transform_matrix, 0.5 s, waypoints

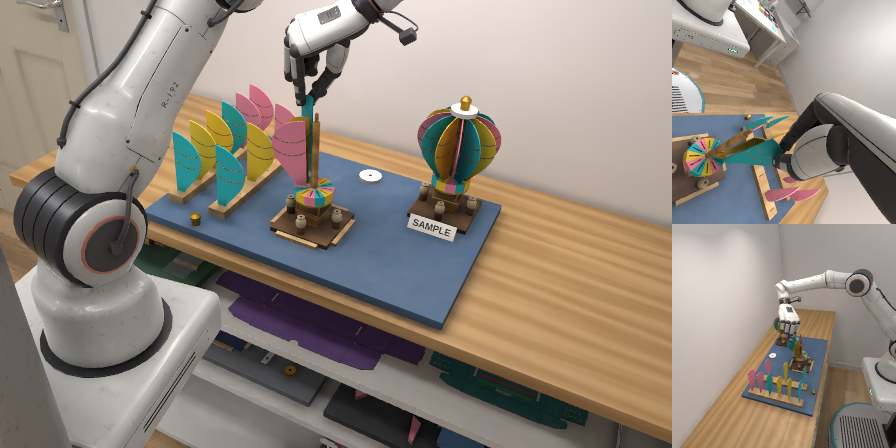R 610 -86 1126, 14 23 -96, -53 84 12, 0, tips 22 56 177, 24 74 179, 9 64 89, -14 61 80, -31 60 72. Base. Camera -405 -441 1613, 78 21 -59, 30 -95 5
matrix: -0.835 -0.532 0.143 0.610 -0.494 0.838 0.230 -0.086 -0.242 0.122 -0.963 1.126; gripper: 0.000; thumb: 0.022 0.056 0.177; index: 0.024 0.074 0.179; middle: 0.009 0.064 0.089; ring: -0.014 0.061 0.080; little: -0.031 0.060 0.072
base: 0.000 0.000 0.000

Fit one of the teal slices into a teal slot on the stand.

matrix: -0.846 -0.511 0.156 0.601 -0.470 0.851 0.236 -0.094 -0.253 0.126 -0.959 1.116; thumb: 0.023 0.066 0.174; index: 0.025 0.064 0.176; little: -0.030 0.059 0.073
